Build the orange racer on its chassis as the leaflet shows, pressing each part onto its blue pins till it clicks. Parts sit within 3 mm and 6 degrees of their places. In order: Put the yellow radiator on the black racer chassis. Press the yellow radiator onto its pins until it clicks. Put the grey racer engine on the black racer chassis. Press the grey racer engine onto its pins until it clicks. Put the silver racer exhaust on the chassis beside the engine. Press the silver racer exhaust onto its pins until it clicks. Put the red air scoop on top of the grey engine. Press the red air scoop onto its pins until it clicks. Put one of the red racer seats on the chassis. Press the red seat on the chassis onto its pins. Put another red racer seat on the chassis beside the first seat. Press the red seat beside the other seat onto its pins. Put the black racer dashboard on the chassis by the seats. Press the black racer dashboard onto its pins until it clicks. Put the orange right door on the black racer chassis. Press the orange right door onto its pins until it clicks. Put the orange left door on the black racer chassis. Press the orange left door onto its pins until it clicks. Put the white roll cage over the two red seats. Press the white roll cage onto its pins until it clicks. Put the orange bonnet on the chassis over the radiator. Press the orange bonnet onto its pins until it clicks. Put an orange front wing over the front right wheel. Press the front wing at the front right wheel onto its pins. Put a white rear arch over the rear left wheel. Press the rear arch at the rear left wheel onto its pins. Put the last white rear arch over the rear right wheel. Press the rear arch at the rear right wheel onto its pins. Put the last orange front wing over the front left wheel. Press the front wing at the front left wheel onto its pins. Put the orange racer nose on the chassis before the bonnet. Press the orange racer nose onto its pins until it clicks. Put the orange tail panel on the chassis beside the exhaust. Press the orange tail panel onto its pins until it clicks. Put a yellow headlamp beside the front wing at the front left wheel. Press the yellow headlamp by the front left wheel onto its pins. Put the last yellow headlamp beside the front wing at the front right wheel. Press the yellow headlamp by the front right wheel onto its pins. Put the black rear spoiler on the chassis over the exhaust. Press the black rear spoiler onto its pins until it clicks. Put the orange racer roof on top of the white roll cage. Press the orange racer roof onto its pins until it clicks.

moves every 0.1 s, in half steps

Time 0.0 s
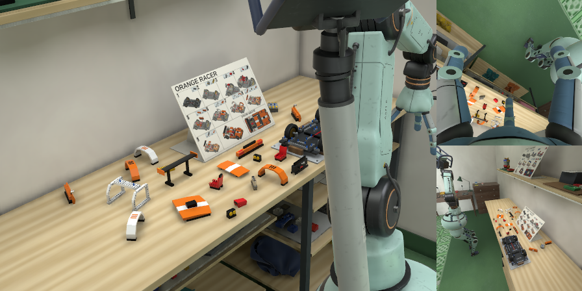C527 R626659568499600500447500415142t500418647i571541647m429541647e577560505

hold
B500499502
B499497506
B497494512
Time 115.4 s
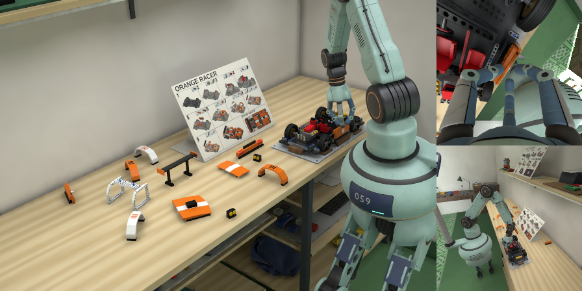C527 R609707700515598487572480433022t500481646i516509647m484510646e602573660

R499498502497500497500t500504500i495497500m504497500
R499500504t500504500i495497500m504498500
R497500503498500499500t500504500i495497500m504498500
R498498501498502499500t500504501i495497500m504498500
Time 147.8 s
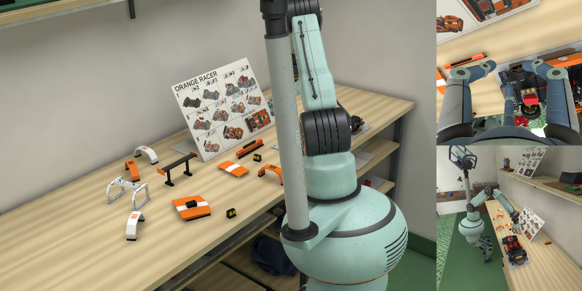C527 R552700708484598513599516506053t500465647i530517646m470517646e558586629

R428486453505442491500
R428488453505442491500
R430488454506442491500
R428488453506442491500
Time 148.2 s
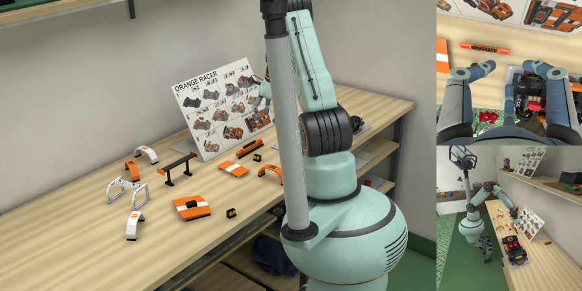C527 R536697698485598511587507549054t500465647i530517646m470517646e550580622

R428486453506440491500
R427486455505442491500
R428488453504442493500
R428488453504442493500
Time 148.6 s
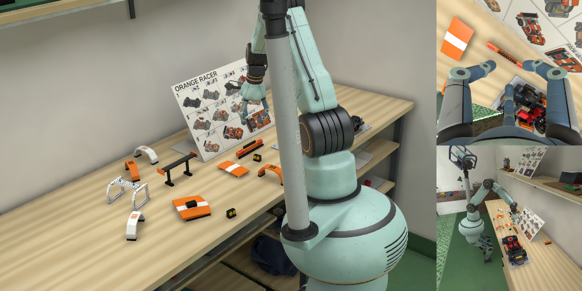C527 R520694687487599510557499582054t500465647i530517646m470517646e544576615

R428486453504442493500
R430488454504440493500
R430490454504440493500
R430492454504442493500
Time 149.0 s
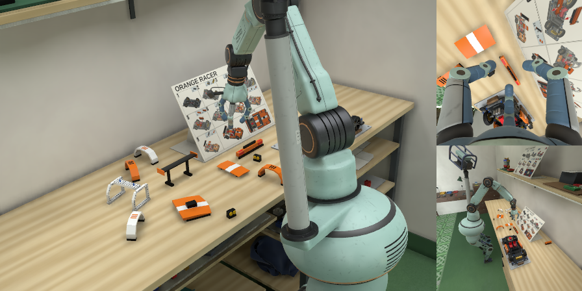C527 R504691677489599508515493599054t500465647i530517646m470517646e538574609

R428494451504440495500
R430496452504440495500
R433498451504440495500
R433500449502440494500
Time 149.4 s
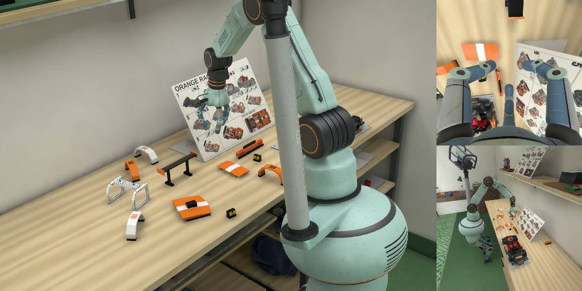C527 R489690666491599507469490594054t500465647i530517646m470517646e532573604

R433504449502440494500
R435508449502440494500
R436508447502438494500
R436508447502438494500
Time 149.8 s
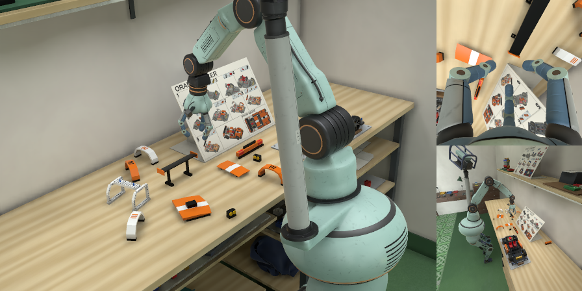C527 R476691656493600505433491574054t500465647i530517646m470517646e525575601

R436508447501440496500
R436508447501440496500
R435508449501440496500
R434508447501438496500
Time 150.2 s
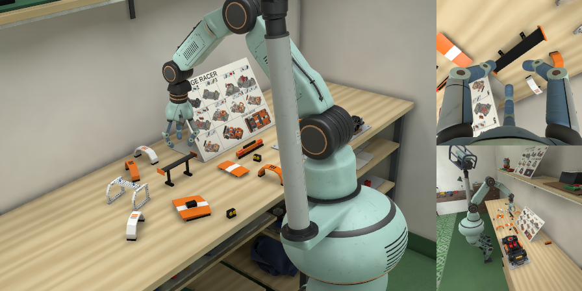C527 R462693644495600504407494535054t500465647i530517646m470517646e518578598

R436508447501440496500
R436508447501440498500
R435508449499438498500
R435508449499440496500
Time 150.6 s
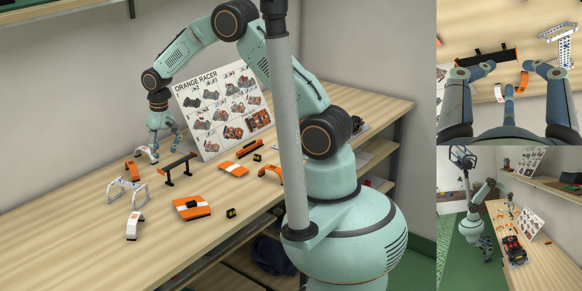C527 R445695631497600502402497483054t500465647i530517646m470517646e510582595

R436508447499440498500
R436508447499438498500
R437508450499438498500
R435508449498440499500
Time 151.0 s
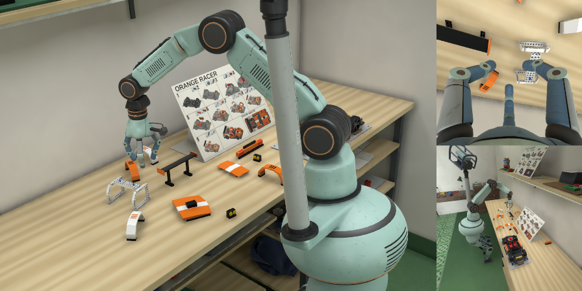C527 R431697619499600500420499440054t500465647i530517646m470517646e501589591

R439508450498444499500
R446510454498448499500
R461520469500462500500
R478528482500480500500
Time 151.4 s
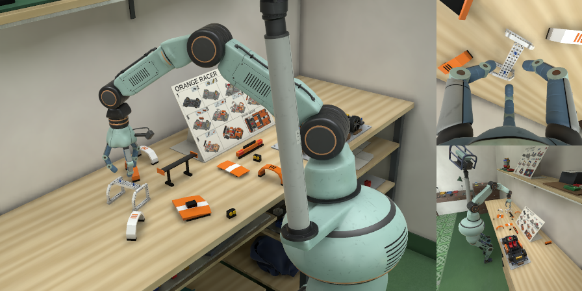C527 R420699610500600499448499414054t500465647i530517646m470517646e493596588

R490520491500492500500
hold
R500500500499500502500
R501500502
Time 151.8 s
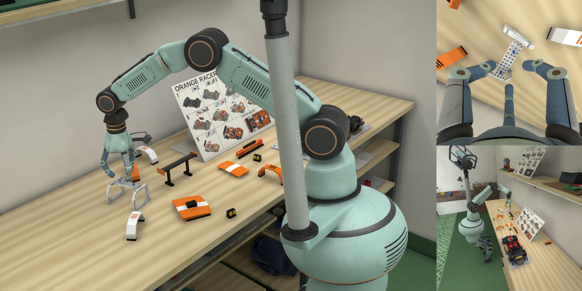C527 R418702609500600499452499413054t500465647i530517646m470517646e492598587

hold
R500500500
hold
R502510499
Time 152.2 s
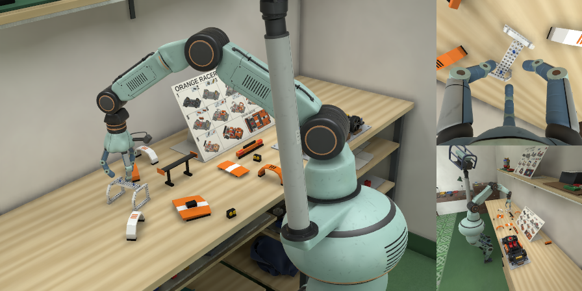C527 R418702609500600499451499413054t500465647i530517646m470517646e492598587

R505532497502502499500
R505544497t500513499i490495500m510494500
R502546499
R500534500t500511500i490494500m510494500
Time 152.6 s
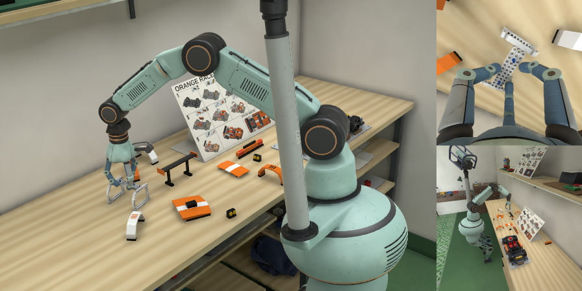C527 R419711608501600500451500413035t500476646i522514646m477513647e490601588

Ri496497500m505498500
R500502500t500501500i500499500m501499500
Rt500505498i496497498m504497498
Rt500505497m504496497
Rt500507498i495496498m505495498
Rt500506498
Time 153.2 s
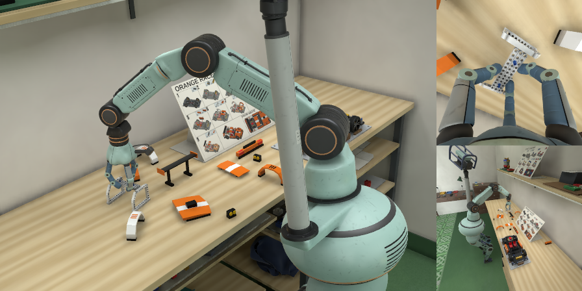C527 R419712608500600500451500413031t500477647i520513646m480512646e490602588

hold
hold
hold
R500490500
R500472500i497495499m503495498
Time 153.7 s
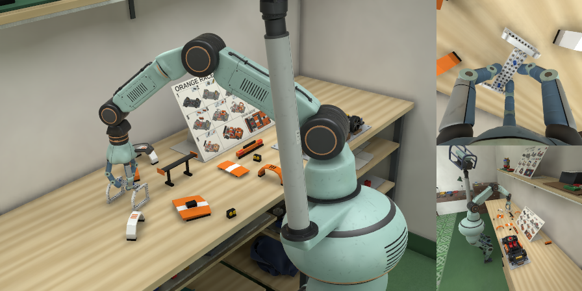C527 R419710608500600500451500413030t500477647i519513646m481512647e490602588

R500458500
R500458500
R500468500
hold
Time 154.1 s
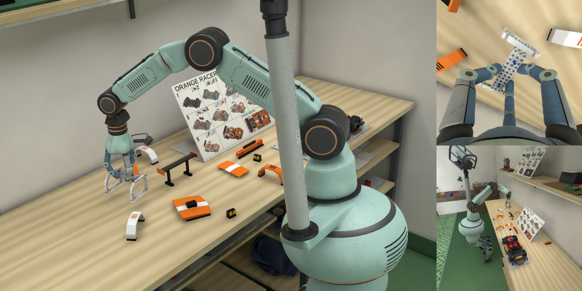C527 R419703608500600500451500413030t500477647i519512647m481512646e492597587

hold
hold
R506472502500502500500
R517444507500508500500i498495499m502495499
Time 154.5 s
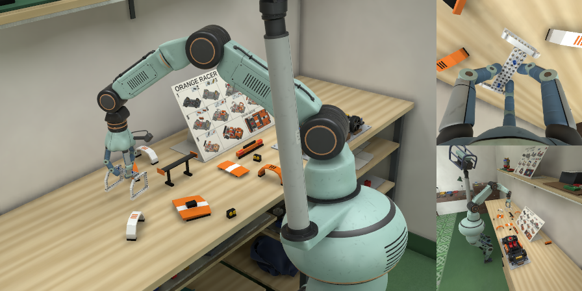C527 R420699609500600500450500414030t500477647i519512647m481512646e493596587

R543436516500520500500
R567442527500530500500
R581448530500536500500
R589454532499540498500
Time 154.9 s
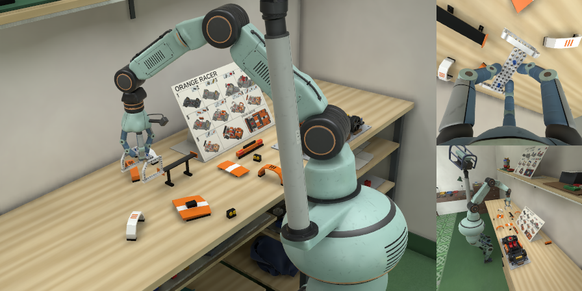C527 R435686614500600500431500428030t500477647i519512647m480512647e505583587

R591456533499542498500
R591456533500542500500
R592456533500542500500
R592458533501542498500
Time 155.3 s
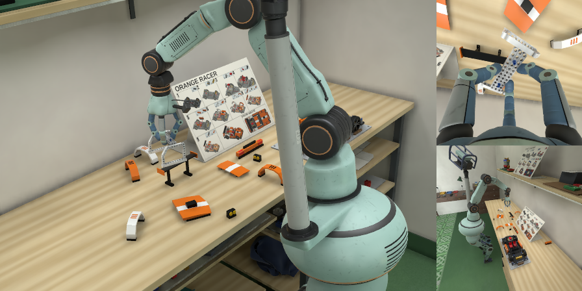C527 R455677622499600500411499454030t500476647i519512647m480512647e520571587

R591458533499542498500
R589458532499542498500
R590458535501542498500
R592456533501540498500
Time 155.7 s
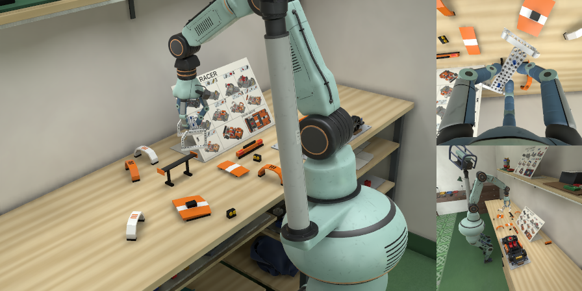C527 R475667629499600499401499484030t500476647i519512647m480512647e535563584

R591456533501540498500
R588458534501542498500
R588458534499542498500
R590458535499542498500
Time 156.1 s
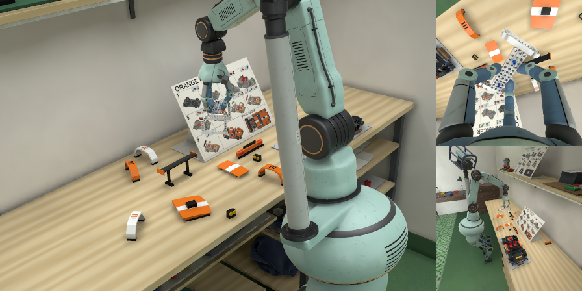C527 R495658636499600499401500516030t500476647i519512647m480512647e547558578

R589462537501542498500
R588468541501542498500
R589476547501544498500
R587484553501544498500
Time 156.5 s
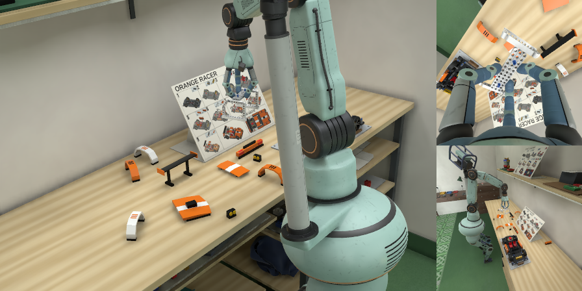C527 R515651646499600499412500547030t500476647i519512647m480512647e553556574

R584492556501544498500
R581500559501546498500
R578508565501546498500
R575514566501544498500
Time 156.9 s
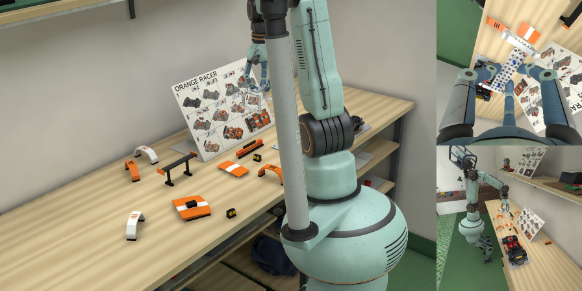C527 R533652659499600499433500574030t500476647i519512647m480512647e553557579

R574516570501544498500
R574518570501544498500
R575520568501544498500
R575520568501544498500
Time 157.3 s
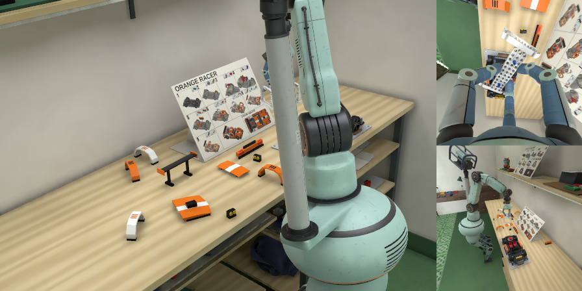C527 R550656674499600498462501592030t500476647i519512647m480512647e554561592

R574520570501544498500
R574520570501544498500
R574518570501544498500
R575518568501544498500
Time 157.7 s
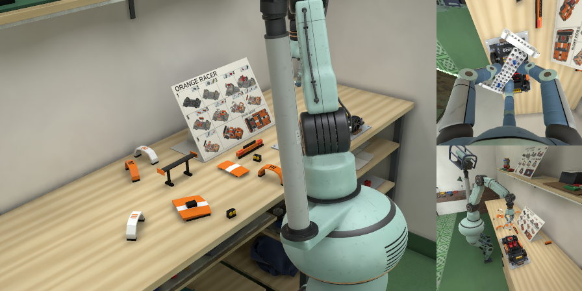C527 R566660689499600498495502600030t500476647i519512647m480512647e559567606

R575520568502544499500
R571522567502544499500
R568530564501544498500
R563540557500542500500
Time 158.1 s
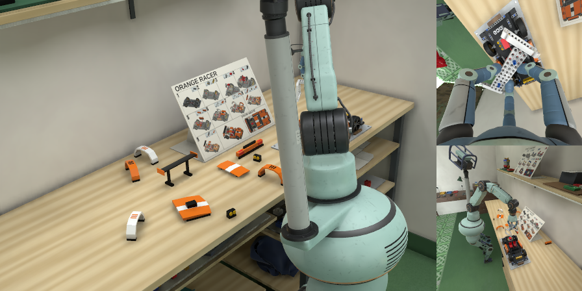C527 R582666703499600498528503596030t500476647i519512647m480512647e566577621

R553554548502540501500
R543566539502538499500
R531574529501536498500
R521580520501532498500
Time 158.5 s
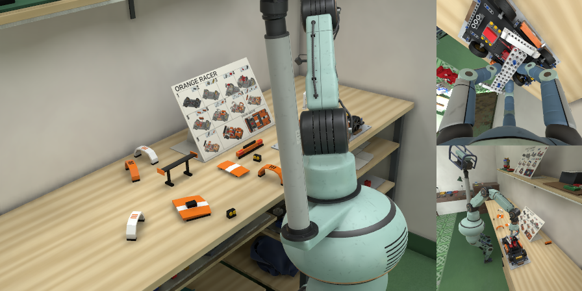C527 R591681711499600498554503584030t500476647i519512647m480512647e572588631

R511582511501526498500
R505580504500522500500
R502568501502516501500
R500550500502512499500
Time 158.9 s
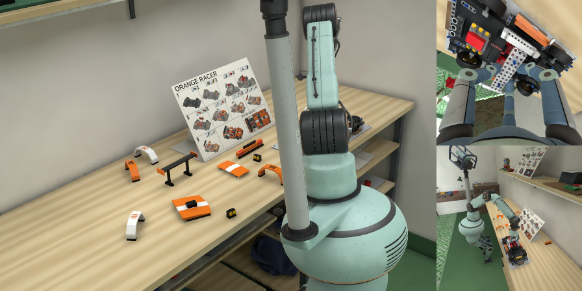C527 R592697712499600498566502575030t500476647i519512647m480512647e574596637

R500524500
hold
R500500500
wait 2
R499508502
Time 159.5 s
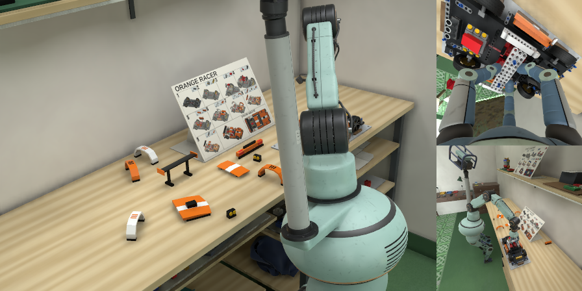C527 R592699712499600499568502574030t500476647i519512647m480512647e574597637

R499516502502500501500
R500516500
R498512499
R500508500
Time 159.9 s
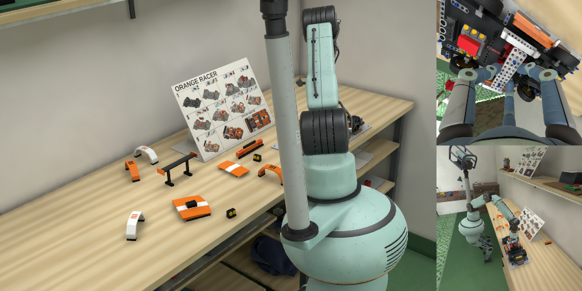C527 R592702712499600499568501574030t500476647i519512647m480512647e574598638

hold
R500500500
hold
Rt500505498i499496499m501497499
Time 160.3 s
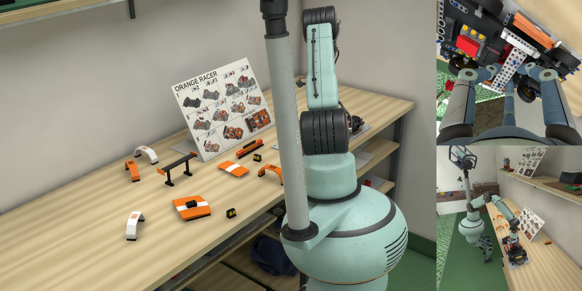C527 R592703712499600499568501574031t500476647i519512647m480512647e574598638

Rt500502500i500499500m500499500
Rt500499500i501501500m499501500
Rt500497500i503502500m497502500
Rt500495500i505502500m495502500
Rt500494499i506503500m494503500
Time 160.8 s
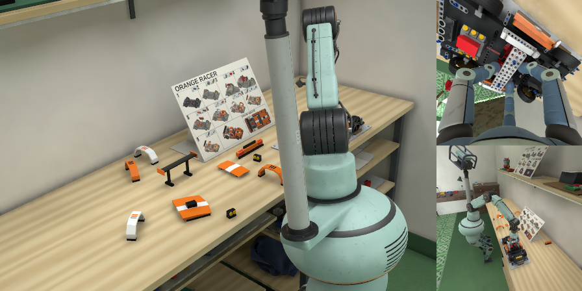C527 R592703712499600499568501574039t500472647i523514647m477514647e574598638

Rt500496499i504502500m496502500
Rt500499500m498501500
Ri501500500
Rt500501500
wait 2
R500488500
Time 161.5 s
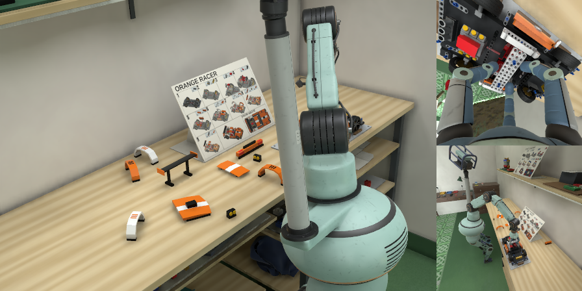C527 R592703712499600499568501574044t500470647i526515647m474515647e574598638

R500478500
R500482500
Rt500505500i495497500m505497500
hold
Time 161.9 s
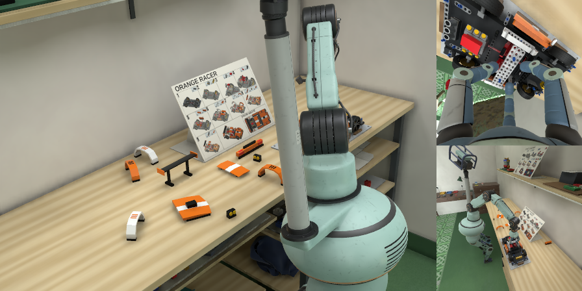C527 R592699712499600500568501574042t500471647i525515647m475515647e574596637

R500500500t500505500i495497500m505497500
Rt500505500i495497500m505497500
R500498500t500505500i495497500m505497500
R500498500t500505500i495497500m505497500
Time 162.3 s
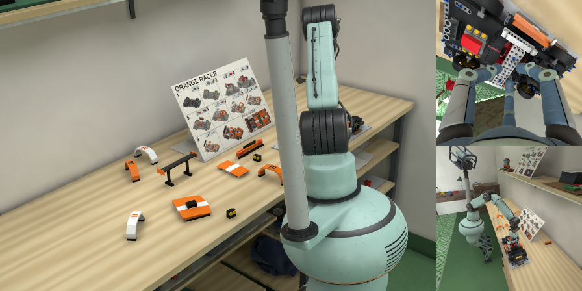C527 R592699712499600499568501574028t500478647i519511647m481511647e574596637

Rt500505500i495497500m505497500
R498498499t500505500i495497500m505497500
Rt500505500i495497500m505497500
Rt500505500i495497500m505497500
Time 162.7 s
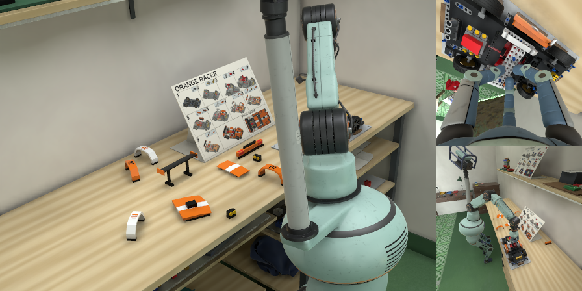C527 R592699712499600499568501574015t500484647i513508647m487508647e574596637

R501498498t500505500i494497500m505497500
Rt500505500i494497499m505497499
R500498500t500505500i494496499m506497499
Rt500505500i495497500m505497500
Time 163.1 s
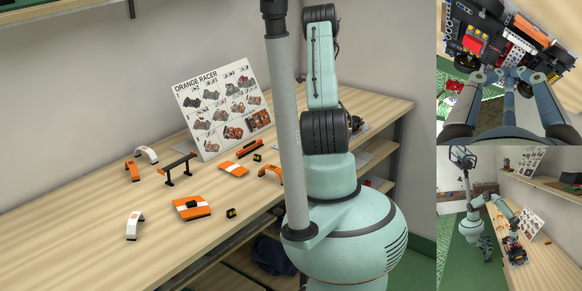C527 R592698712499600499568501574002t500491647i507504647m492505647e574596637

R500498500t500505500
Rt500510495i487493492m512493492
Rt500506497i492495495m508496495
Ri493496496m507496496
hold
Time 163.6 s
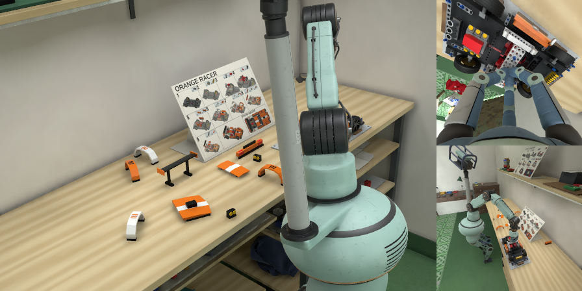C527 R592698712499600499568501574000t500493647i506504648m494504647e574596637

R500502500499500498500
R500510500
R500520500
R501524498m506496496
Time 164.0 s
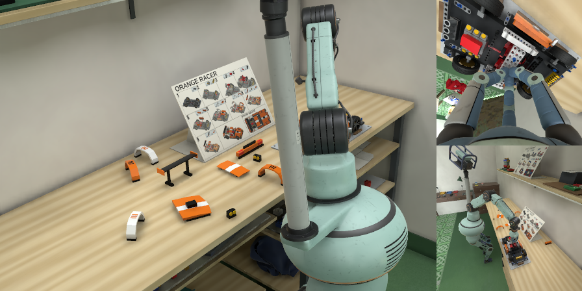C527 R592700712500600499568500574000t500492647i506503647m493503647e573597637

R501528498
R501536498t500518489i478488484m522487484
R501538498t500531478i464479465m536480465
R501540498t500536470i459476452m542476452
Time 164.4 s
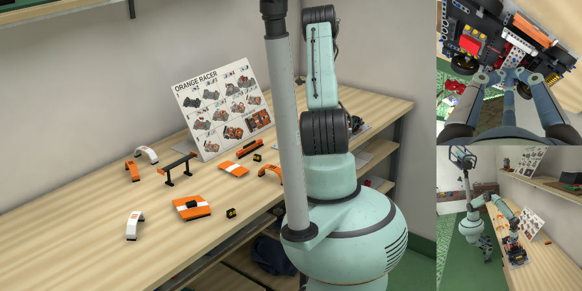C527 R592700712500600500568500574000t500495646i504503646m495503646e573597638

R501542498
Rm541476453
R501544498t500534472i460476454m541477454
hold
hold
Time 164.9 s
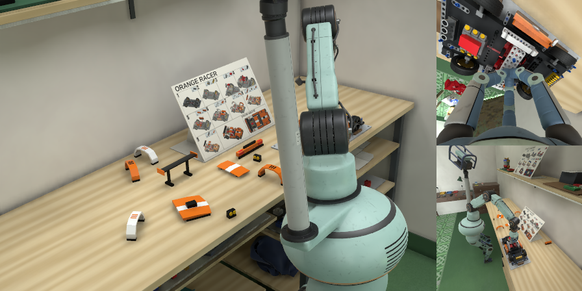C527 R592700712500600500568500574000t500495645i504503646m495503646e574597638

hold
R502506501t500531476i463478460m538478460
R502504494494500500500t500517488i477486480m524486480
R493486488496496501500t500499499i498498497m503498497
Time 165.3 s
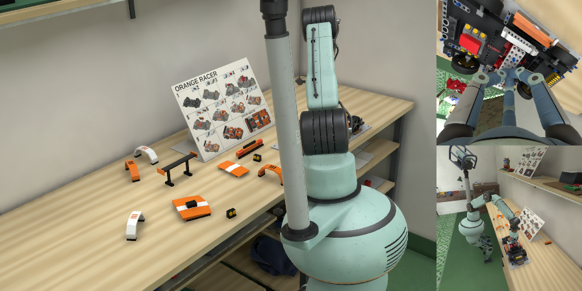C527 R592700712500600498567502574000t500494646i505503646m495503646e574597638

R480468476498490501500t500493501i507503501m494503501
R458474464500480500500t500482501i516509501m484510501
R439496448500470500500t500476501i525515501m475515501
R428506437499462502500t500466500i531518500m469518500
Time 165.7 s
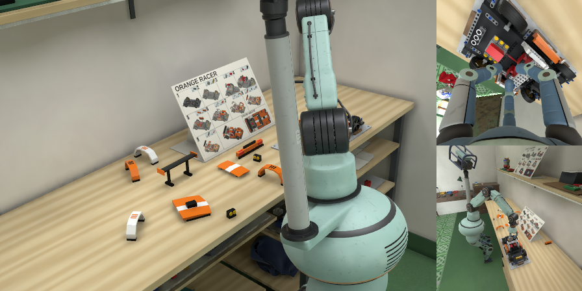C527 R581696702500600498553502585038t500473647i523513647m477513647e568589632

R424506430499460502500t500462500i534520500m466520500
R422506429499460502500t500460499i535520499m466520499
R420508428499458502500t500464499i532519499m468519499
R420510428499458502500
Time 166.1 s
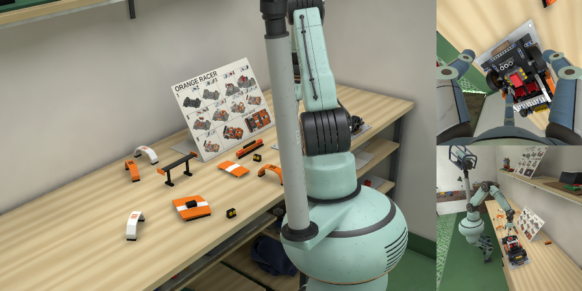C527 R564698687500600498524502597134t500424647i564537647m436537647e559579623

R421508431498460501500t500488499m489506499
R419508430497458503500
R421508431499458504500t500499500i501500500
R422508429499460502500t500501500
